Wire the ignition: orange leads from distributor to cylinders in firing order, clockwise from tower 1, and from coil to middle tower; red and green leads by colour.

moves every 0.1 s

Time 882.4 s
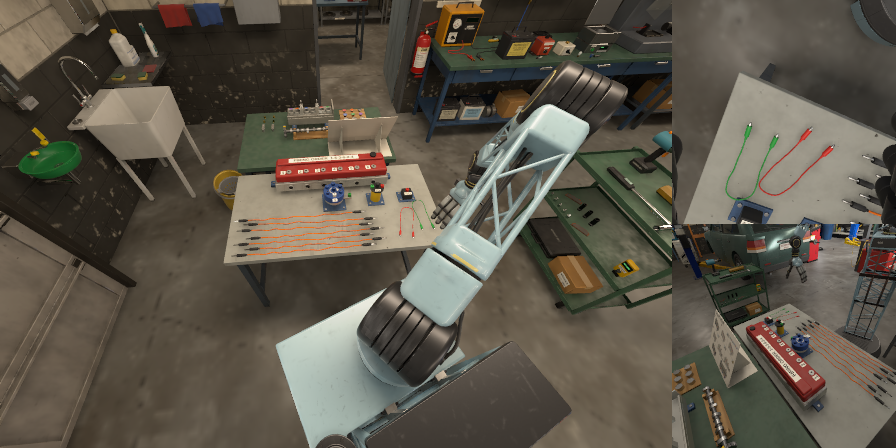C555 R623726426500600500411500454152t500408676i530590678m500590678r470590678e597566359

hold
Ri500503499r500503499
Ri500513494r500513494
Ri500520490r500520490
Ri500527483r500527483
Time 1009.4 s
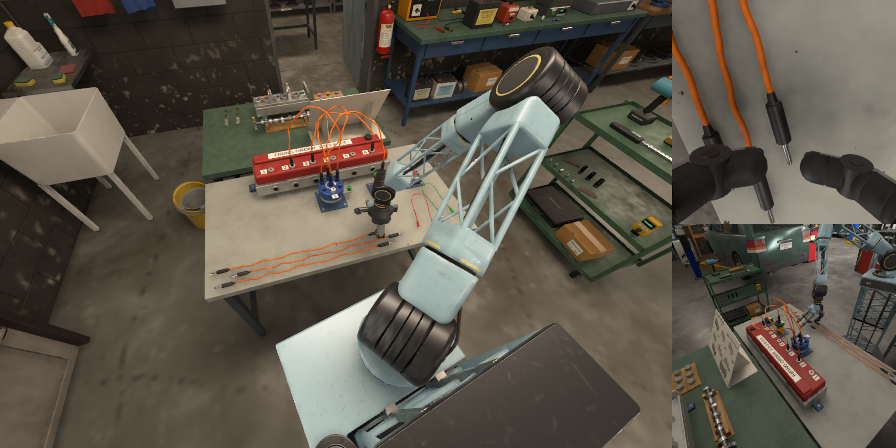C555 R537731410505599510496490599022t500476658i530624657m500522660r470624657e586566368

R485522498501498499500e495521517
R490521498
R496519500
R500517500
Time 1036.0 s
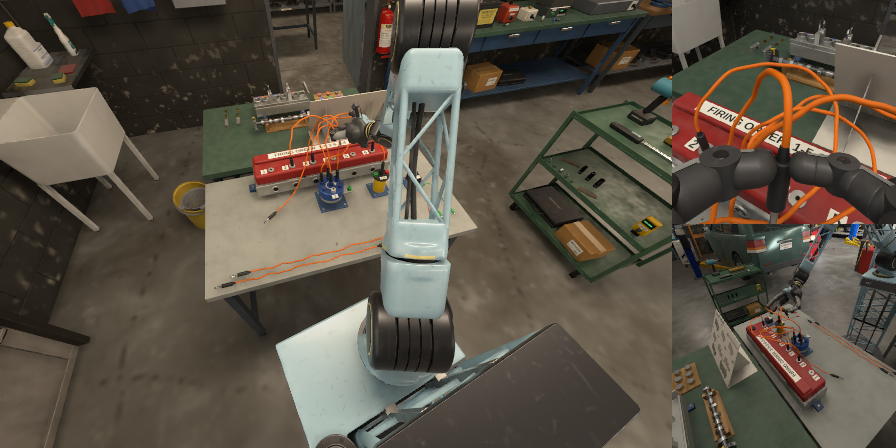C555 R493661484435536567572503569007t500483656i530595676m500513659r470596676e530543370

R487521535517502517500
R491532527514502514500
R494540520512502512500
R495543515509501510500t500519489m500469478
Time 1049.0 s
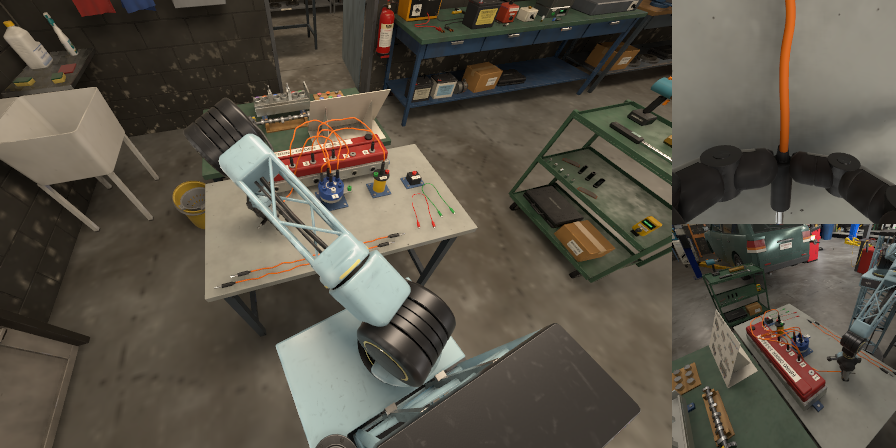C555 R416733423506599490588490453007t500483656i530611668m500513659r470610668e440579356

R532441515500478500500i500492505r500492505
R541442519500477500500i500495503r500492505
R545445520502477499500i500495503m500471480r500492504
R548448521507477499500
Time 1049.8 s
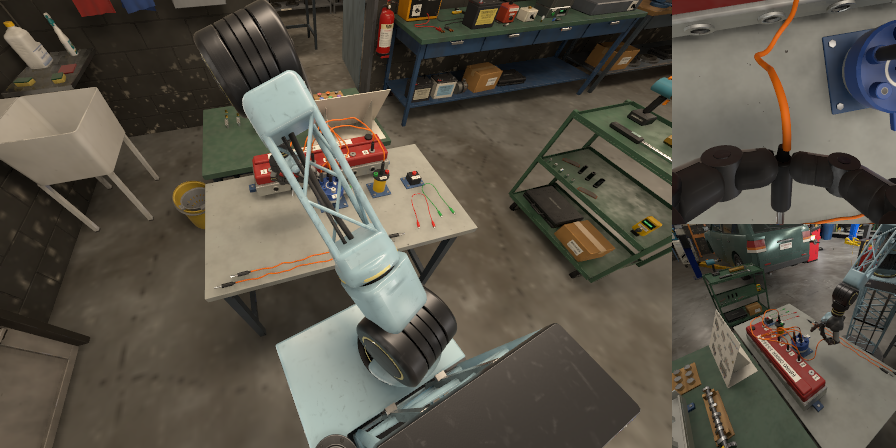C555 R451691440505598521599492509007t500483657i530600674m500513659r470595676e466540346

R543469516523488504500
R534476513520491504500
R532480512520493504500
R535480513522494505500
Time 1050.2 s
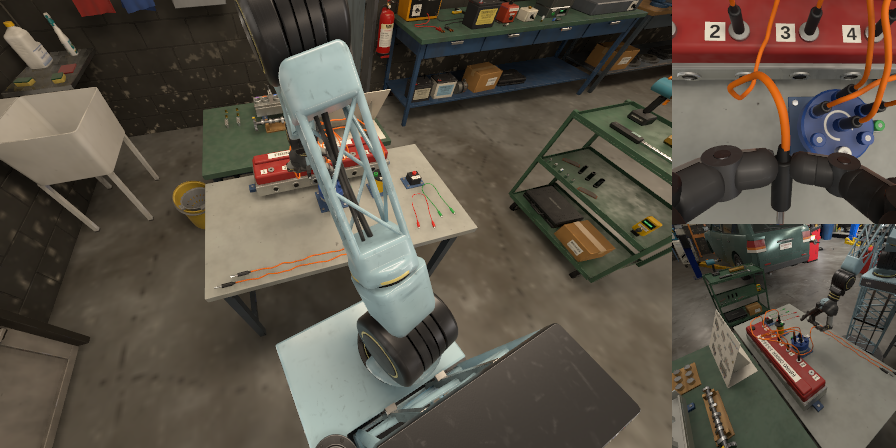C555 R466679446495587548597493522007t500483657i530600674m500513659r470595677e482528342

R538480514524496507500i500498500e544487505
R537482514525497508500e538494510
R532488513524498509500i500498501e527503516
R530491512524499509500i500496502
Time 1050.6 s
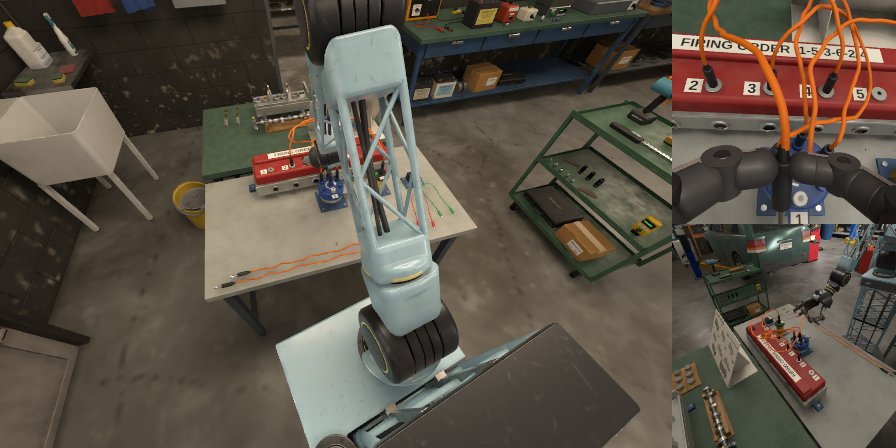C555 R480672452484566573597495525007t500483657i530598675m500513659r470595677e497525345

R528496511524499508500
R525502510523500508500
R522506509522500508500
R519511508521500507500
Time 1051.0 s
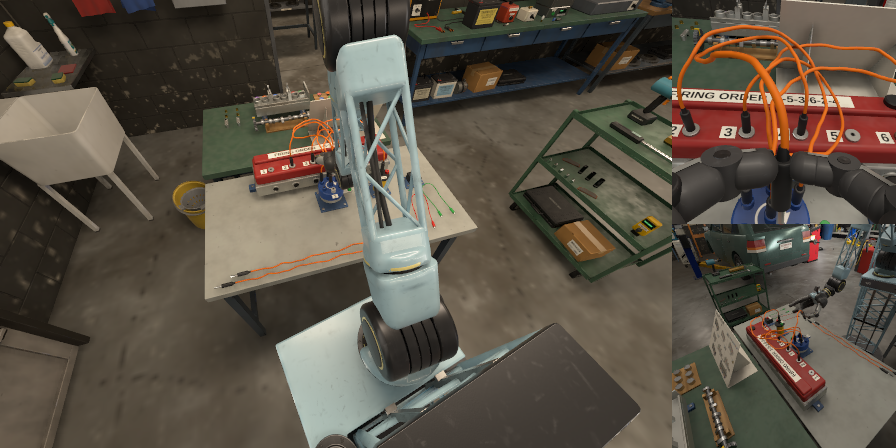C555 R490670456478539589597498525007t500483657i530595677m500513659r470595677e501534358

R516517507520500506500e514549553
R513524506519500506500e523556556
R512527506518500507500e531561555
R510533504515499505500e532563550
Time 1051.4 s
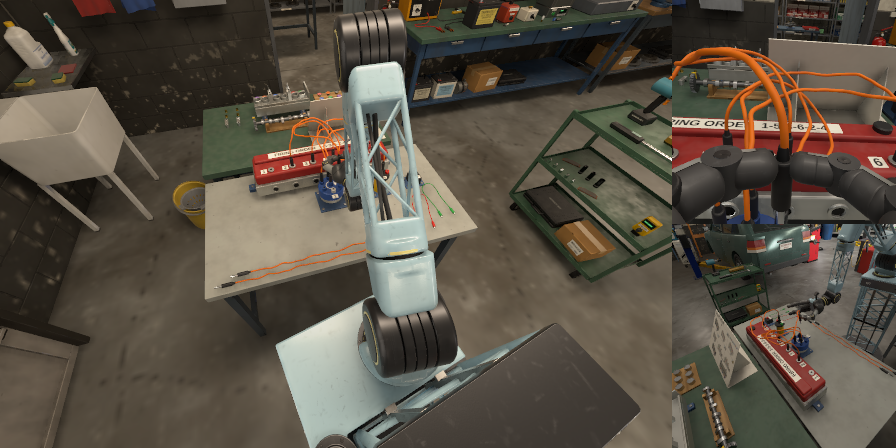C555 R495677459476513596597499525007t500483657i530595677m500513659r470595677e509553377

R506542503510500504500e523563543
R503543502505500502500
R500536501
R500521500
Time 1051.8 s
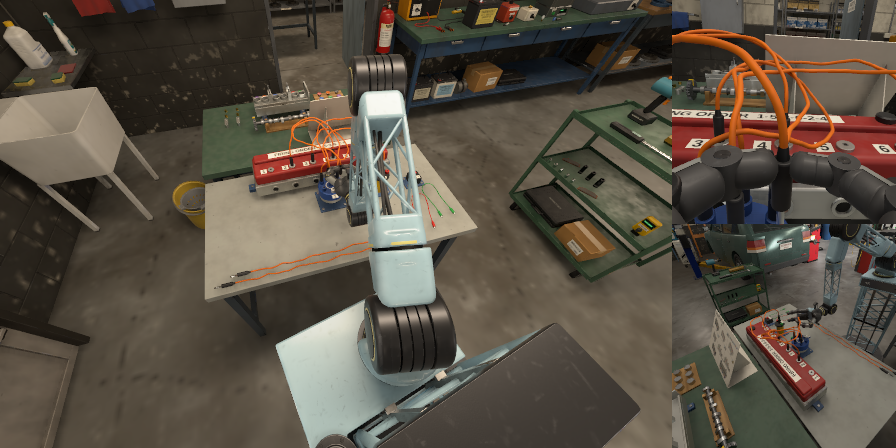C555 R497692460475504597597500525007t500483657i530594677m500513659r470595677e515573390

hold
hold
hold
hold
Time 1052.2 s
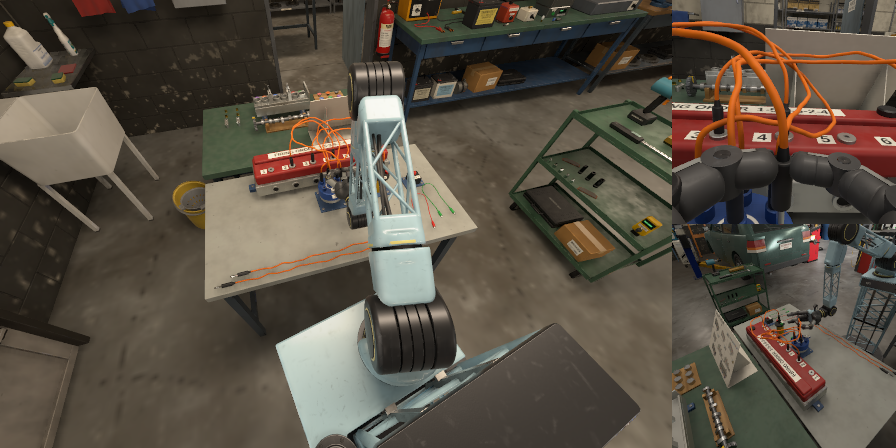C555 R497694460475504597597500525007t500483657i530594677m500513659r470595677e515576392

hold
hold
R500500499
R500501499
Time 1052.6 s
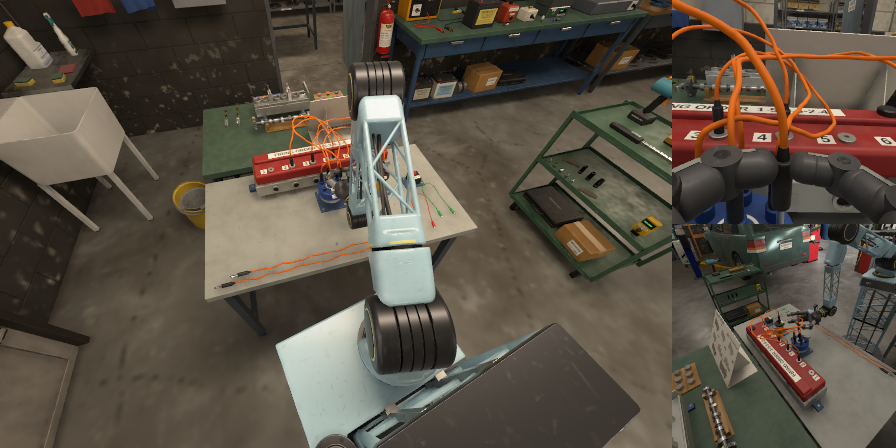C555 R497694460475504597597500525007t500483657i530594677m500513659r470595677e514576392

R499503498498500500500
R499503498
R499503498498500500500
R499505499498500500500
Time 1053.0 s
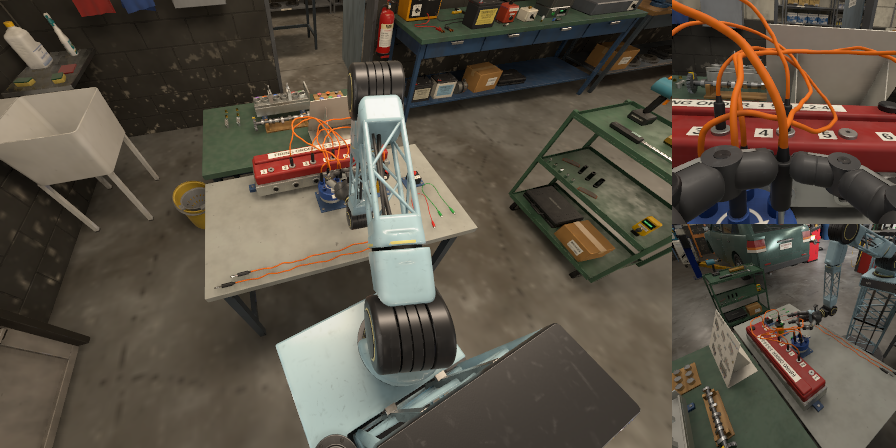C555 R497695459475506597597500525007t500483657i530594677m500513659r470595677e514576392

R499505500
R499505501
R500506502
R500506502
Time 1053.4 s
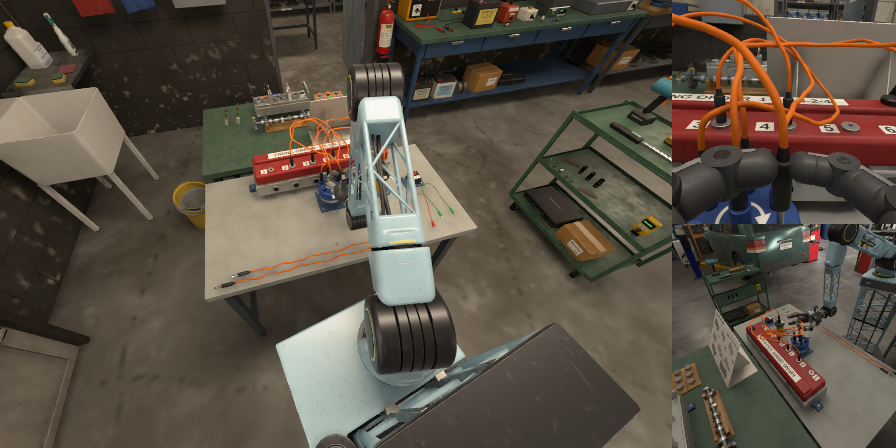C555 R496698459475507597597501525007t500483657i530594677m500513659r470595677e514577392

R500506501
R500505500
R500506499
R500506499
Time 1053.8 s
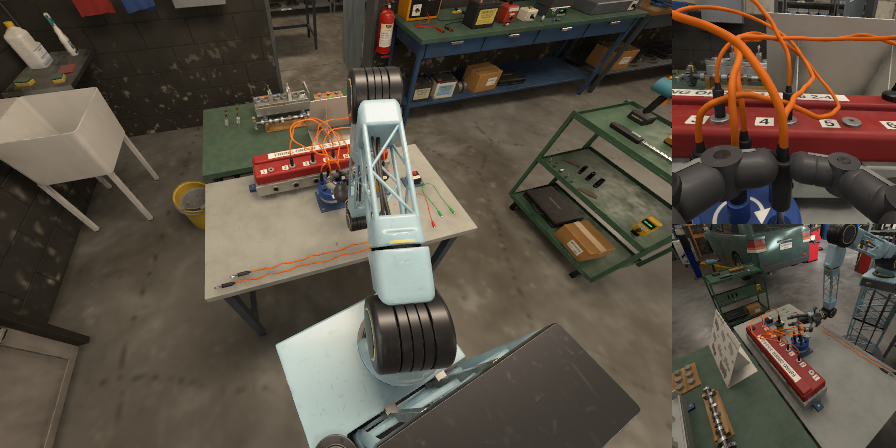C555 R496700460475507597597501525007t500483657i530594677m500513659r470595677e514579393

R500506499
R500507500
R500508500
R500509500
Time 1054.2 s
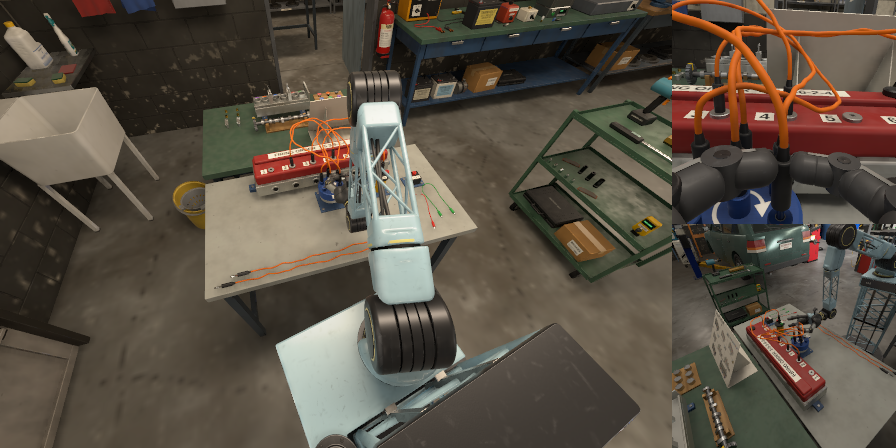C555 R496702460475507597597501525007t500483657i530594677m500513659r470595677e514582394

R500508500
R500510500
R500511500
R500512500
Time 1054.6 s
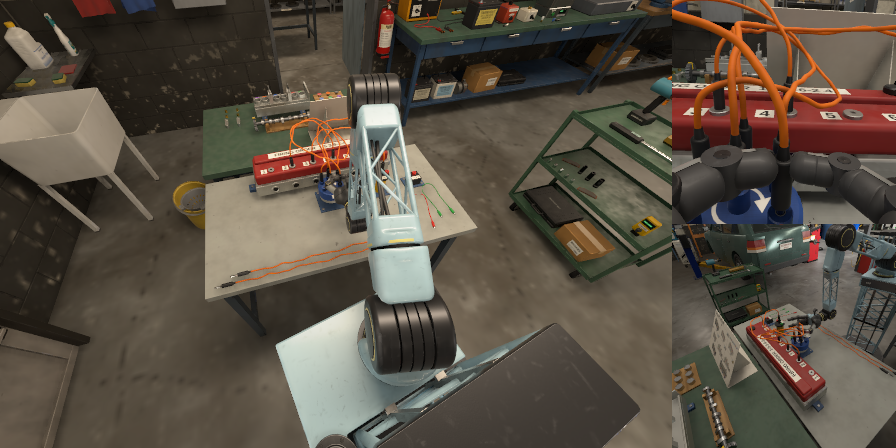C555 R496704460475507597597501525007t500483657i530594677m500513659r470595677e514584395

R500512501
R500510500
R500511500
Re495509502
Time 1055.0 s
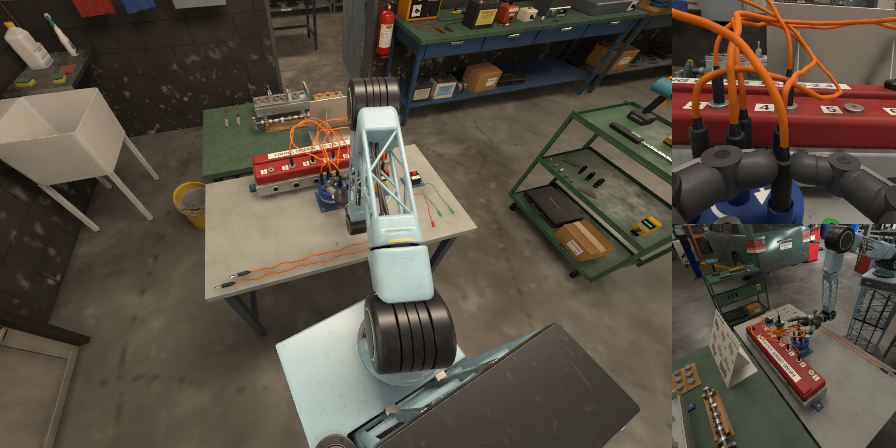C555 R496706460475506597597501525007t500483656i530594677m500513659r470595677e514586396

hold
hold
hold
R500505501t500512493m500480488
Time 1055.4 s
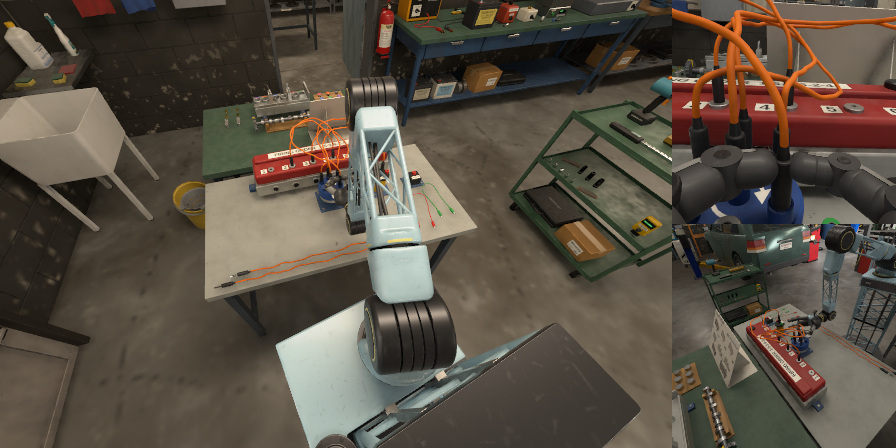C555 R496705460475507597597501525007t500484656i530594677m500513659r470595677e513585396

R500501500t500503499m500494498
R501500497t500499500m500499500
R502498493m500499500
R504495485t500499499m500500499
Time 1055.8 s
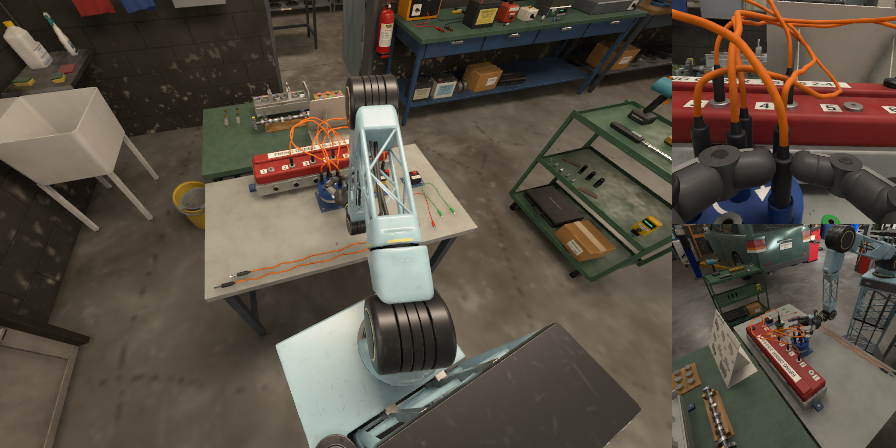C555 R497705458475507597597501525010t500482657i530594677m500515660r470595677e514584395

R505489478
R506474474t500496500i500510495m500505500r500510495
R507458475t500495501i500517491m500506501r500517491
R509449475499498500500t500496501i500517490r500523486
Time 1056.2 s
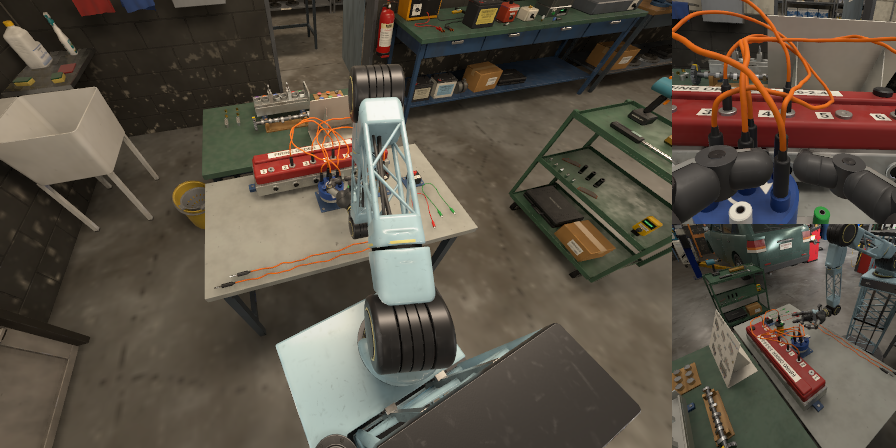C555 R499696449475507597597501525015t500479657i530603672m500518660r470603672e515575391

R510449475497495499500i500516489m500503500e500442469
R513460478492490497500i500514490r500510492e500442465
R515473481488484495500i500511491r500506494e508445463
R520484483485481493500r500505496e519451464
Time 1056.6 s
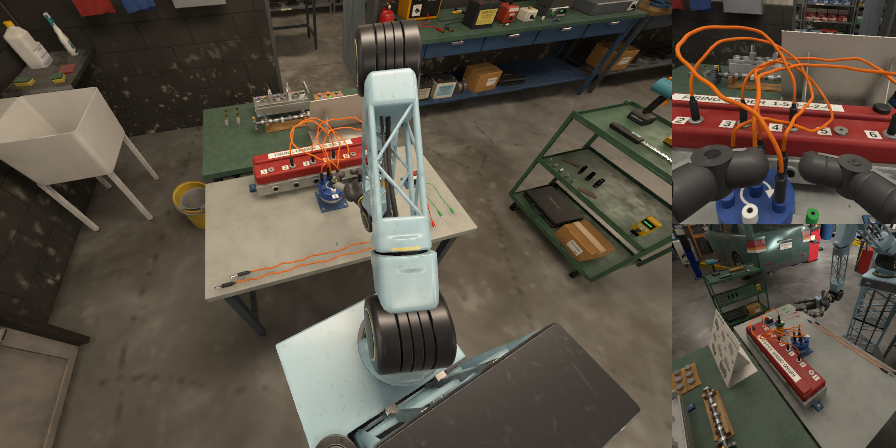C555 R504680440464517592593500536020t500477657i530621660m500520660r470618663e518553378

R524492484484480491500r500506494
R523497485485480489500
R524503485485479488500i500501499e506477478
R526507486485479486500e495485485
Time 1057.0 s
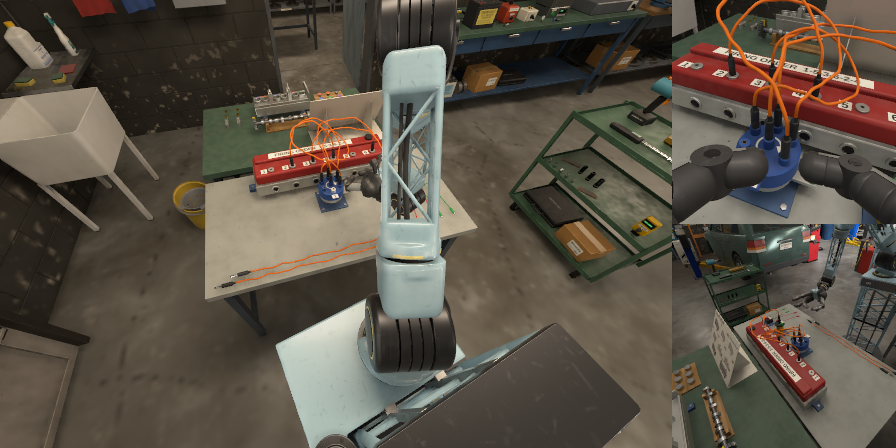C555 R512679433445540574580498560020t500477657i530624657m500521660r470619662e523539367

R527510486485478485500r500505496e494490490
R529513485486477483500e498494494
R532517484487476481500e497499498
R533520484488475479500r500504496e492503503
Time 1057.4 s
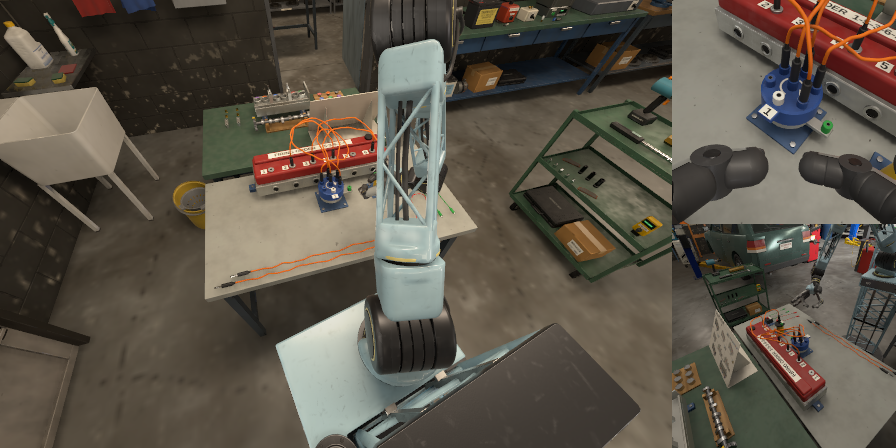C555 R523684426438564546557496582020t500477657i530625657m500521660r470622659e522537364

R532522484490475478500e487507507
R533524484492475477500
R532527484494475476500r500504496
R530529485496475475500
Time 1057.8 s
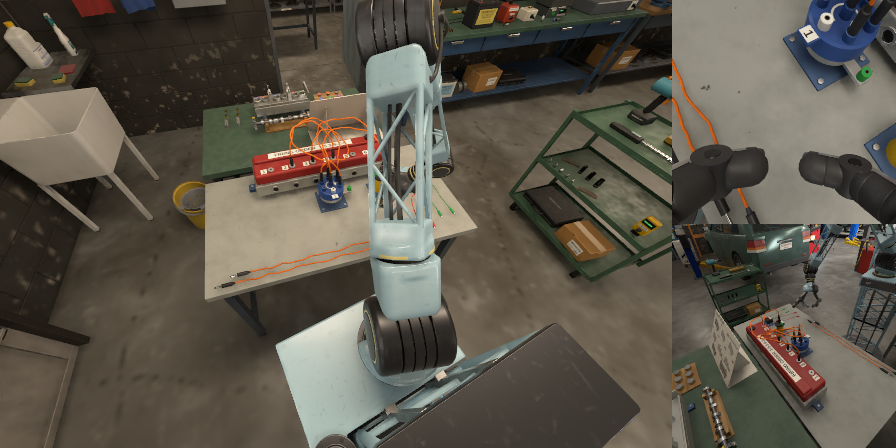C555 R537694418450585519525493597020t500477657i530625657m500521660r470622660e517540368

R528530485498475475500
R527532485500476475500
R525533486502476475500
R522536487504476475500
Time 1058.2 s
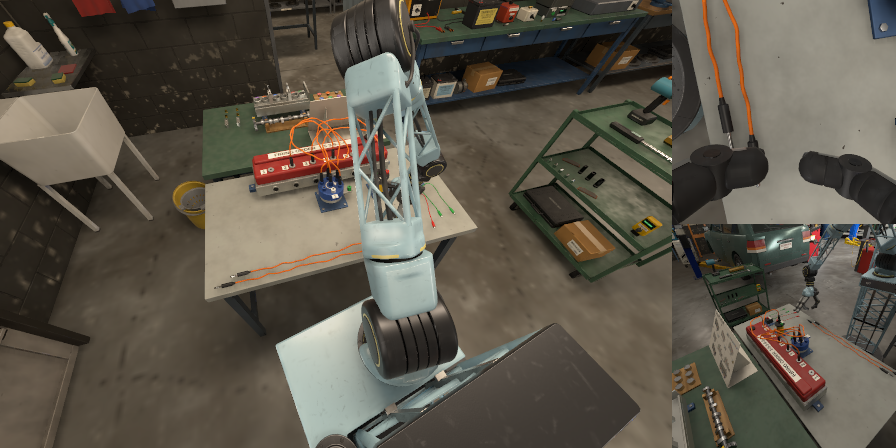C555 R548706412476597507490491599020t500477657i530625657m500521660r470622660e508546371

R518538489506477477500
R514539491506482481500e501512510
R510538493505487487500
R505533496502493493500
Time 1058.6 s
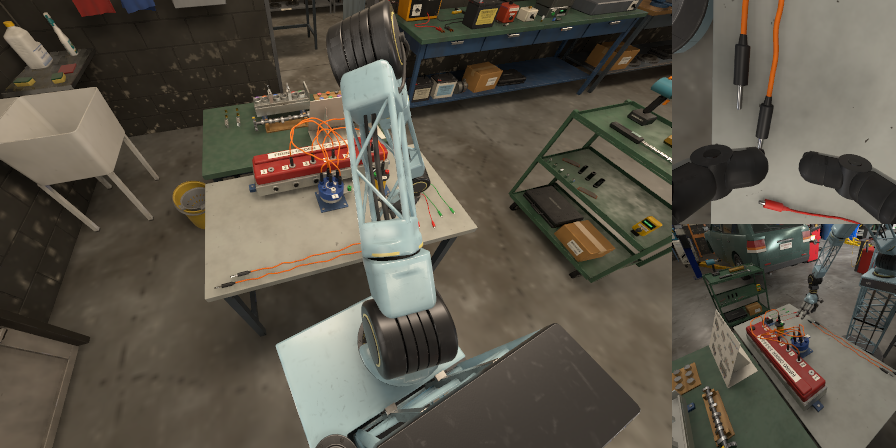C555 R555721409498599511462489592020t500477657i530625657m500521660r470622660e508551375

R502527498
R500515500
hold
hold
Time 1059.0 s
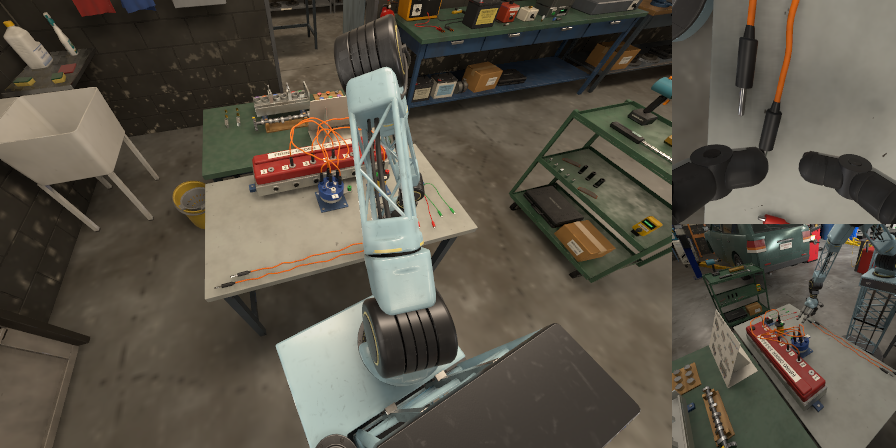C555 R555728408500599511460490591020t500477657i530625657m500521660r470622660e509555379

hold
R500501501500501500500
R502505501500504499500
R504511500501508499500
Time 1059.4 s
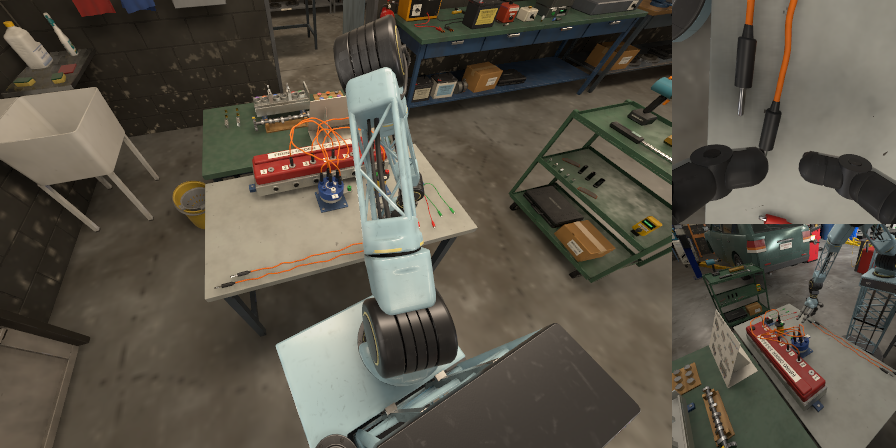C555 R555729408501599511462490592020t500477657i530625657m500521660r470622660e509556380

R506515499501512500500
R509515499500513500500
R508514500500513500500
R506515500500510500500
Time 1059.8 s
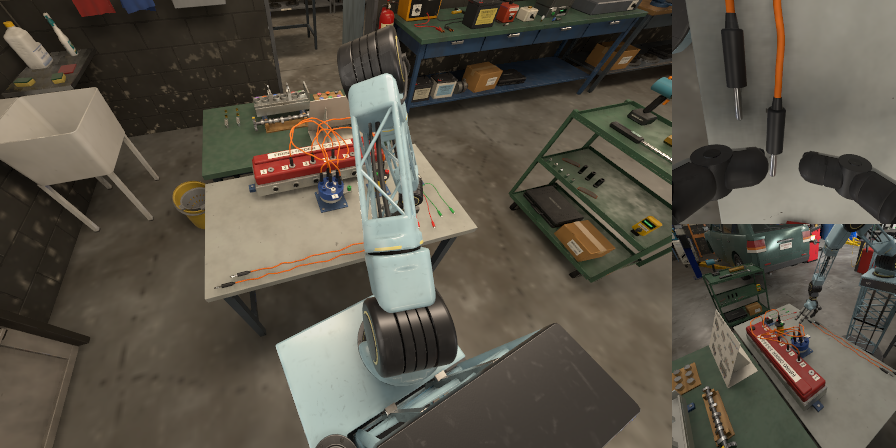C555 R558735408503599511478490597020t500477657i530625657m500521660r470622660e511561383

R503517500501506500500
R502519501
R500517500500501499500
R499513500
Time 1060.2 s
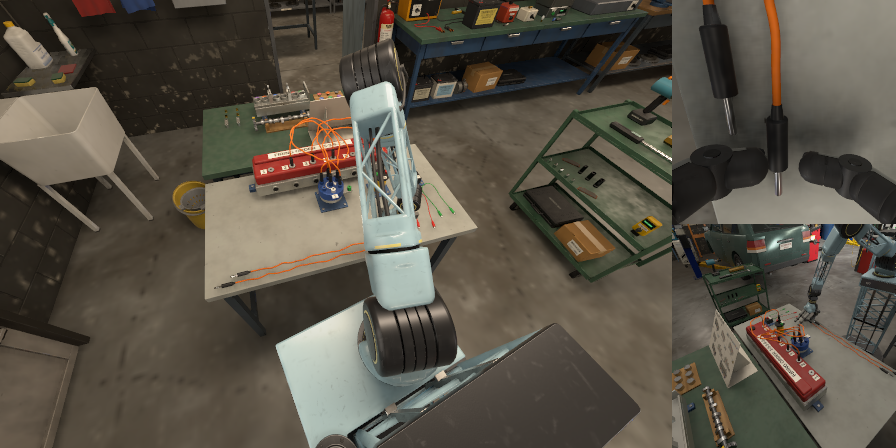C555 R559742408504599511484489598020t500477657i530625657m500521660r470622660e512567387

R496507499500500500500
R492503498
R489501498
R487500497
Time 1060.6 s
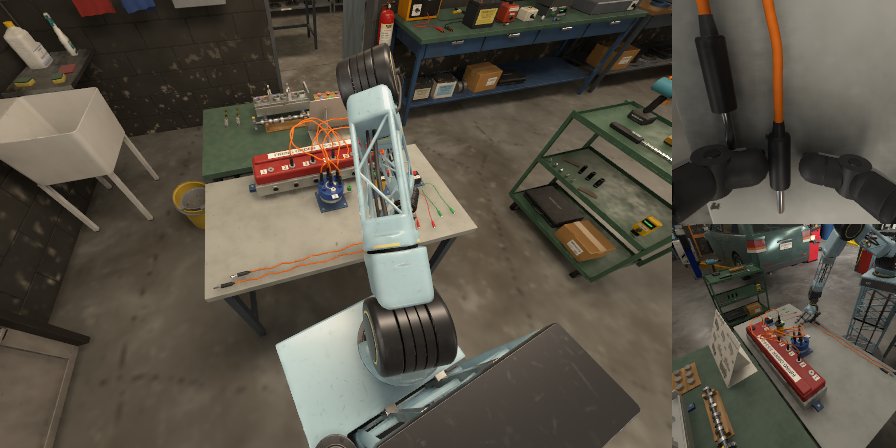C555 R557744408504599511484489598020t500477657i530625657m500521660r470622660e510569388

R489501498t500500501
R492502498
hold
hold
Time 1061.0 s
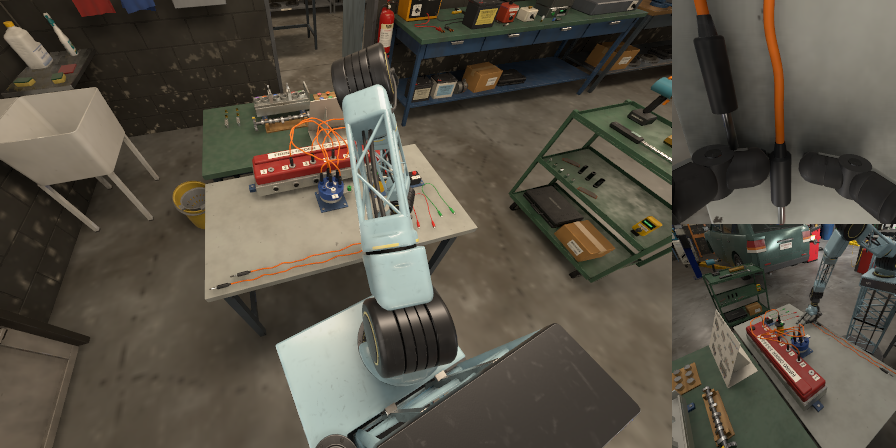C555 R554744407504599511483490598019t500478657i530625657m500521660r470622660e508569387

hold
Rm500499500r500503497
Rt500503501m500496500
Rm500495500
Rt500504501m500495500
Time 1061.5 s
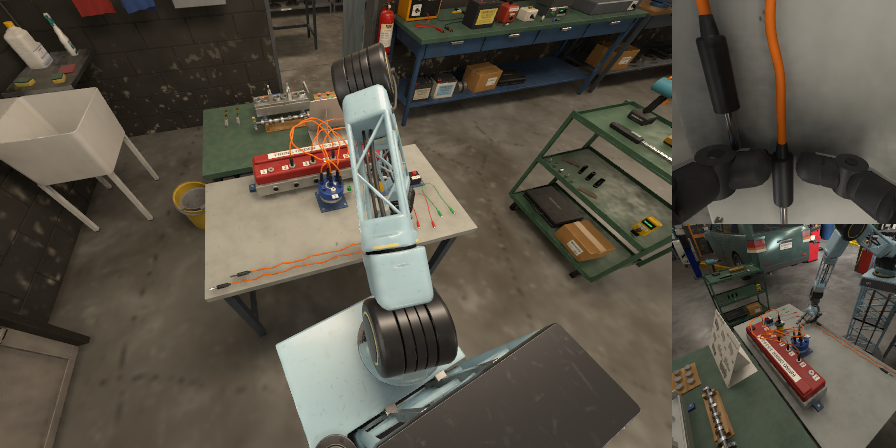C555 R553744407504599511483490598014t500480657i530625657m500518660r470621660e508569387

Rt500503501m500495500
Rt500499500i500500501m500497499
Rt500507496i500496504m500485491r500501499
Rt500514491i500493506m500475483r500497502
